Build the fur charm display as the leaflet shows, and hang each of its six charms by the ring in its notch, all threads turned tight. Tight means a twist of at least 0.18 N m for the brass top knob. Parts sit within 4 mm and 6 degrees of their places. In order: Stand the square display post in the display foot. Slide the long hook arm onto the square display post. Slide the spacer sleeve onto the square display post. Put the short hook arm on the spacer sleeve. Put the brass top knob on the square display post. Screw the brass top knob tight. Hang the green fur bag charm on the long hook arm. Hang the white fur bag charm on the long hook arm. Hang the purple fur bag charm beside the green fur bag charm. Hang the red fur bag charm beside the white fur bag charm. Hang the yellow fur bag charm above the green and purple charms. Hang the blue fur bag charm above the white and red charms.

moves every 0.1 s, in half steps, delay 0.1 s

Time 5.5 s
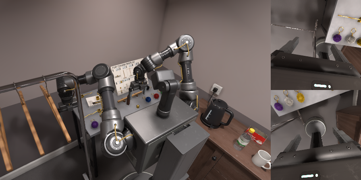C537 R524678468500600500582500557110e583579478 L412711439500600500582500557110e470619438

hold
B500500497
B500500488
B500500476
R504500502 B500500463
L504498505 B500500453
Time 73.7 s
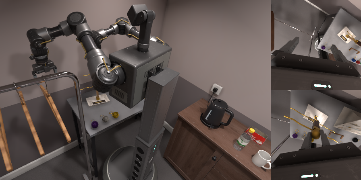C537 R438677536500600500539500592036e486588568 L374658466500600500563500578110e430567481

R499500497500492500500
R499500497500454500500e499482493
R500498500500412500500
R502498501500388500500
R500498500498382499500
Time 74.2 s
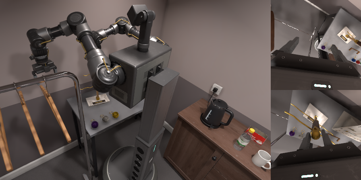C537 R438677536500600500514500599037e486586567 L374658466500600500563500578110e430567481

R500500500498380499500e500474488
R500500500500380500500
R501500498499380502500
R501498498500382500500
R500498500500382500500e498472483
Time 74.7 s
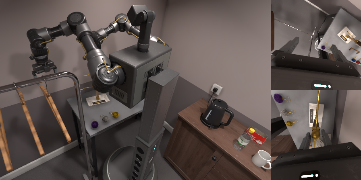C537 R438677536500600500423501563037e486580564 L374658466500600500563500578110e430567481

R500500500500380500500
R502500501500382500500
R500500500499380502500e499472481
R500500500499380502500
R500500500500380500500e499486490
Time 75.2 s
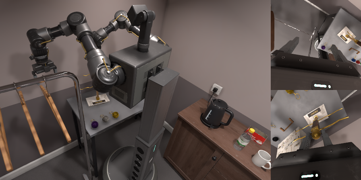C537 R438677536500600500405500468037e485574560 L374658466500600500563500578110e430567481

R502500501500382500500
R500498500498382499500e503500504
R500500500498380499500
R500500500500382500500e501502503
R500500500499382502500
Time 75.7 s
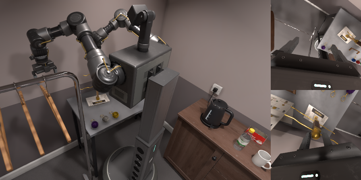C537 R438677536501600499479500402037e485571559 L374658466500600500563500578110e430567481

R503500499499380502500e503502504
R502498501500380500500e500500500
R500498500500380500500e501504503
R500500500500382500500
R500502500498380499500e500502500
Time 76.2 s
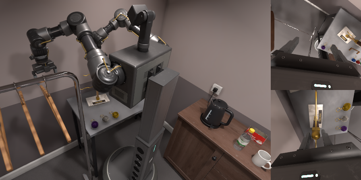C537 R438677536501600500572500431037e485571559 L374658466500600500563500578110e430567481

R500498500500380500500
R501500498500382500500e501502503
R500500500500380500500
R501500498498388499500
R499498502500426500500
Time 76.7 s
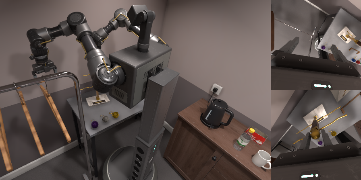C537 R438677536501600500597499525037e485571558 L374658466500600500563500578110e430567481

hold
R500500500500494500500
hold
hold
R500500500500502500463
hold
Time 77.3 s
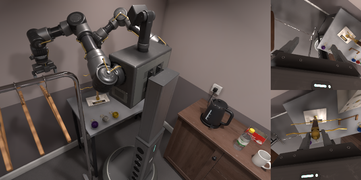C537 R438677536501600500583499555037e485569556 L374658466500600500563500578110e430567481

hold
hold
hold
hold
hold
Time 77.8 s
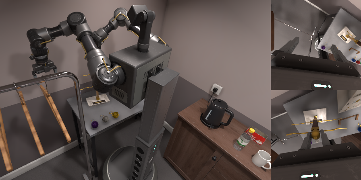C537 R438677536501600500584499555028e485569556 L374658466500600500563500578110e430567481

hold
R500500500500524500500
R500500500500568500500
R500500500500604500500
R502500501500616500500
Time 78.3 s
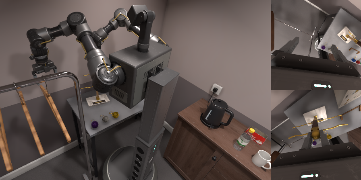C537 R438677536501600500596499529027e485570557 L374658466500600500563500578110e430567481

R502500501500618500500
R500500500500620500500
R501498498500620500500
R501498498500620500500
R501498498501620498500e500520512
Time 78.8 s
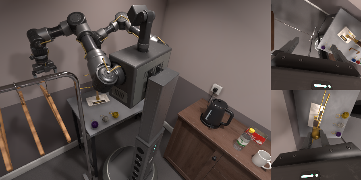C537 R438677536500600499568499427027e486578564 L374658466500600500563500578110e430567481

R500498500501618498500
R500498500501620498500
R503498499502620501500
R503498499502620501500
R500498500500618500500e501518507
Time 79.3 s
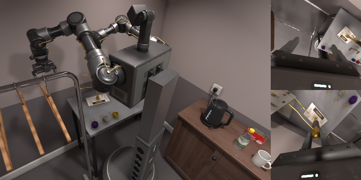C537 R438677536500600500482500402027e486583566 L374658466500600500563500578110e430567481

R500498500500618500500e500500500
R500498500501618498500
R501498498501620498500e499496497
R501498498501620498500e499496497
R502498501501620498500e498490495
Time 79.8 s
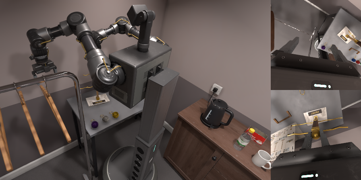C537 R438677536500600499407500463027e486586567 L374658466500600500563500578110e430567481

R502498501501620498500e497498496
R503498499501618498500e500500500
R501498498501620498500e499496497
R501498498501618498500
R503498499501620498500e499496497
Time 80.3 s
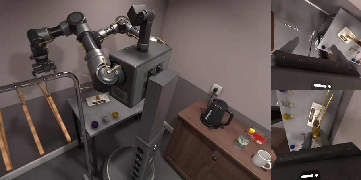C537 R438677536500600500420501560027e486585567 L374658466500600500563500578110e430567481

R503498499500620500500
R502498501500620500500e501492498
R500498500500620500500
R500498500500618500500e499506502
R500498500500594500510
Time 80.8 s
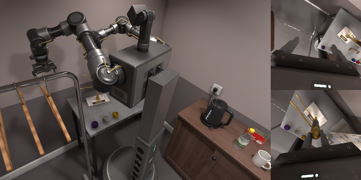C537 R438677536500600500510500600027e486585567 L374658466500600500563500578110e430567481

R500498500500552500500
hold
hold
hold
hold
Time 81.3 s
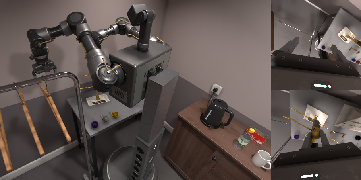C537 R438677536500600499541500591027e486587568 L374658466500600500563500578110e430567481

hold
hold
R502500501500476500500
R500500500500432500500
R500500500500398500500e500476491
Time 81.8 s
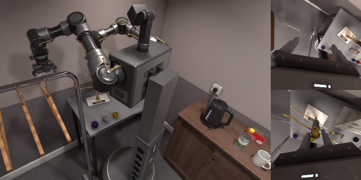C537 R438677536500600500523500597037e486586568 L374658466500600500563500578110e430567481

R500498500500382500500
R500498500500380500500
R501500498500382500500e500474488
R501500498500382500500
R500500500500380500500
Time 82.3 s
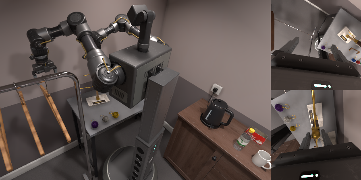C537 R438677536501600500438500578037e486581565 L374658466500600500563500578110e430567481

R500500500499380502500e500470484
R500500500499382502500
R500498500500382500500
R500498500500382500500
R500498500500382500500
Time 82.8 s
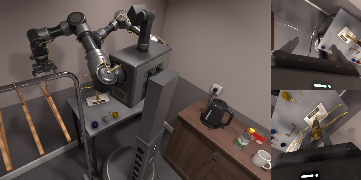C537 R438677536500600500401500487037e485574561 L374658466500600500563500578110e430567481

R500500500500380500500
R501500498500380500500e499490490
R501500498498380499500e502500501
R502498501498382499500
R501500503499380502500e502502505
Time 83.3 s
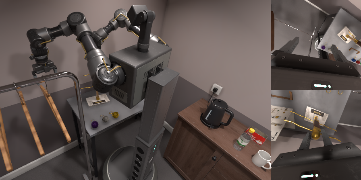C537 R438677536501600500459500409037e485571558 L374658466500600500563500578110e430567481

R502500501499380502500
R501500498500382500500e500506504
R500498500500380500500
R498500499498380499500e501504503
R500500500500382500500e501502503
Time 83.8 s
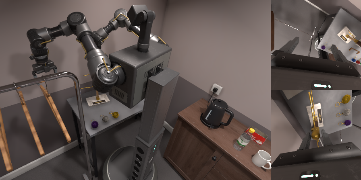C537 R438677536501600500565499424037e485571558 L374658466500600500563500578110e430567481

R500500500500382500500e500506504
R502500501500380500500
R500500500498380499500e500498500
R501500498498382499500
R500500500499382502500
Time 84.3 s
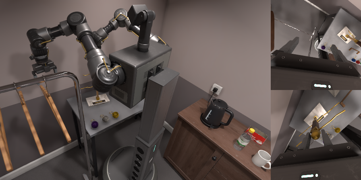C537 R438677536501600500600499505037e485571558 L374658466500600500563500578110e430567481

R500500500499406502500
R500498500500448500500
hold
hold
hold
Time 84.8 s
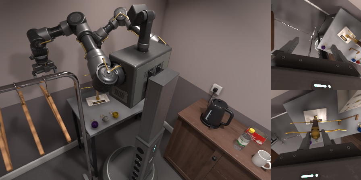C537 R438677536501600500583500555037e485568556 L374658466500600500563500578110e430567481

R500500500500500500463
hold
hold
hold
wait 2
R500500500500508500500
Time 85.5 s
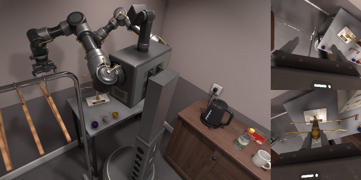C537 R438677536501600500583499555027e485568556 L374658466500600500563500578110e430567481

R500500500500546500500
R502500501500588500500
R502500501500614500500
R502500501500618500500
R500500500500620500500
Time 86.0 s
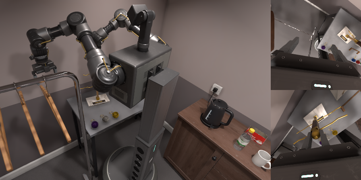C537 R438677536501600500600499500027e485572559 L374658466500600500563500578110e430567481

R501500498500620500500e501522514
R501500498500620500500
R501500498500620500500
R500500500501620498500
R500500500501620498500
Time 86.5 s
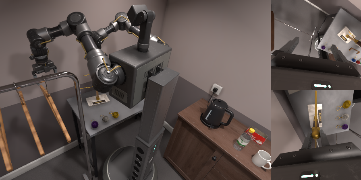C537 R438677536500600500542499409027e486579564 L374658466500600500563500578110e430567481

R500500500500618500500
R503500499500618500500
R501500498500620500500e501520510
R500500500500620500500
R500500500501618498500e498502499
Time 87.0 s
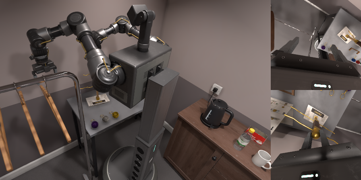C537 R438677536500600499454499411027e486584567 L374658466500600500563500578110e430567481

R500500500501618498500
R500500500501620498500e498492495
R503500499501620498500
R502500501501620498500e499496497
R503498499501618498500e497498496
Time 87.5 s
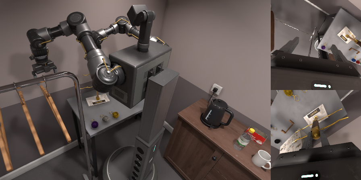C537 R438677536500600499400500493027e486585567 L374658466500600500563500578110e430567481

R502498501501618498500e497498496
R503498499501618498500e499496497
R500498500501620498500
R501498498501620498500e499496497
R501498498500620500500e500500500
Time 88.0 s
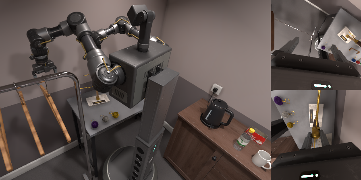C537 R438677536501600500442500581027e486585567 L374658466500600500563500578110e430567481

R502498501500618500500e501492498
R500498500500618500500e500500500
R500498500500612500510
R500498500500574500500
R502498501500532500500
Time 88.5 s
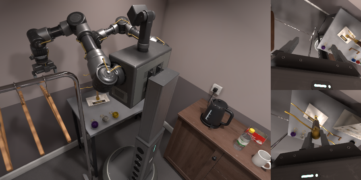C537 R438677536500600499535500594027e486586567 L374658466500600500563500578110e430567481

hold
R501500498500492500500
R501500498500454500500
R500500500500412500500e496476486
R500500500500388500500
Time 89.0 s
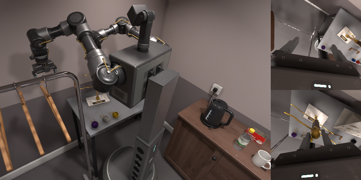C537 R438677536500600499523500597037e486586568 L374658466500600500563500578110e430567481

R500500500500382500500
R501500498500382500500
R500500500500380500500e499472486
R500498500499380502500
R500498500499380502500
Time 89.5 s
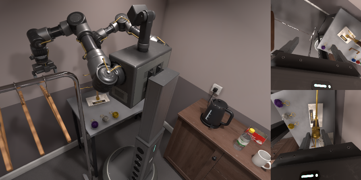C537 R438677536501600500430501571037e486580564 L374658466500600500563500578110e430567481

R501500498500380500500e500472484
R500500500500380500500
R500500500500380500500
R500498500500382500500e499474481
R501500498500382500500e500484488
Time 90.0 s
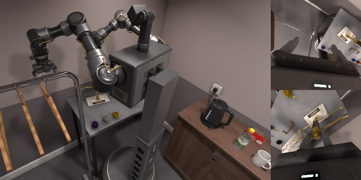C537 R438677536500600500403500477037e485574560 L374658466500600500563500578110e430567481

R500498500500380500500
R500500500497380501500e501502503
R500498500497380501500
R502500501500382500500e502504505
R502500501500380500500
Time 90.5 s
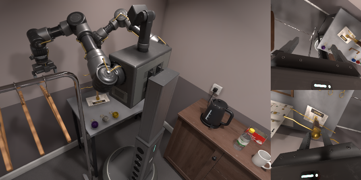C537 R438677536501600500478500402037e485571558 L374658466500600500563500578110e430567481

R500500500500380500500e500506504
R500500500499382502500
R500500500499382502500e501502503
R500500500500382500500e499498497
R500500500500380500500e500502500
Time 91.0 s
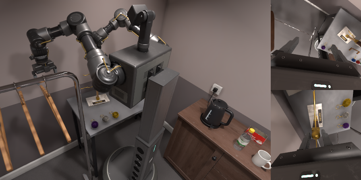C537 R438677536500600500564499423037e485571558 L374658466500600500563500578110e430567481

R500500500500380500500e501502503
R500498500500380500500e501502503
R500498500500380500500
R501500498500380500500
R503500499500388500500
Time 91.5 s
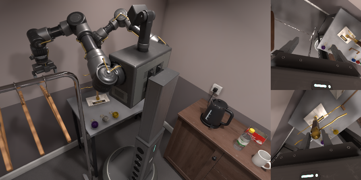C537 R438677536500600500599500515037e485571558 L374658466500600500563500578110e430567481

R501500498498426499500
hold
hold
R501500503500500500500
hold
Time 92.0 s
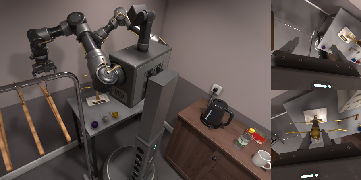C537 R438677536501600499583500555037e485568556 L374658466500600500563500578110e430567481

hold
R501500498500500500463
hold
hold
hold
hold
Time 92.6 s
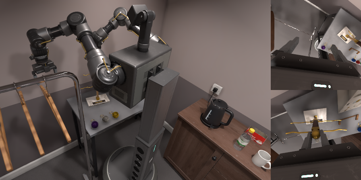C537 R438677536501600499583500555028e485568556 L374658466500600500563500578110e430567481

hold
R500500500500526500500
R500500500502568501500
R500500500502604501500
R500500500500616500500e502520517
R500500500500620500500
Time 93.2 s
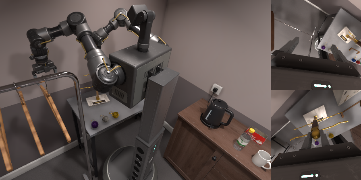C537 R438677536500600500598500520028e485571558 L374658466500600500563500578110e430567481

R500500500500620500500
R501498498500618500500
R501498498500618500500
R500498500500620500500
R500498500500620500500
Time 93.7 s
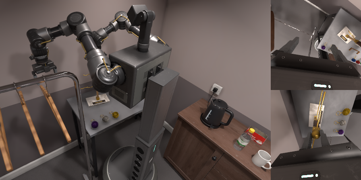C537 R438677536500600500568500427028e486577563 L374658466500600500563500578110e430567481

R502498501501620498500
R503498499501618498500e500520509
R501498498500618500500
R501498498500620500500
R500498500500620500500e499520506
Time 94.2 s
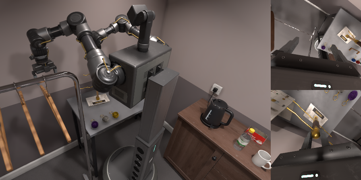C537 R438677536501600499473500404028e486583566 L374658466500600500563500578110e430567481

R500498500500618500500e500500500
R500498500501618498500
R501498498501620498500e497498496
R503498499501622498500e500500500
R503498499501620498500e499496497
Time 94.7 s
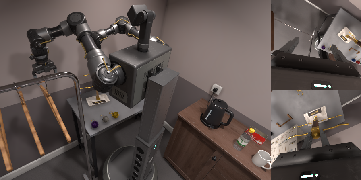C537 R438677536500600499402500483028e486585567 L374658466500600500563500578110e430567481

R503498499501620498500e500500500
R500498500501620498500e499496497
R500498500500620500500e499496497
R500500500502620501500
R503500499500620500500e500498500
